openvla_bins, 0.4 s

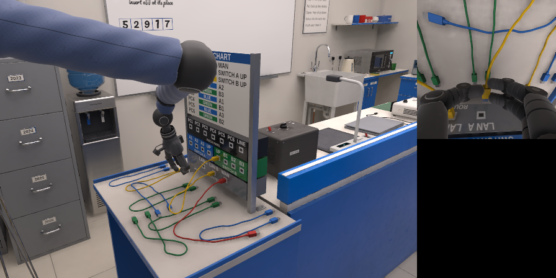R -116 133 1320, 22 82 53, -55 -34 76, 6, tips 0 -16 158, 15 11 161, -15 15 160. Base. Camera 1464, -2 -94 -34

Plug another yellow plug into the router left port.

157 130 143 129 127 127 0 128 128 128 128 128 128 128 128 128 128 128 128
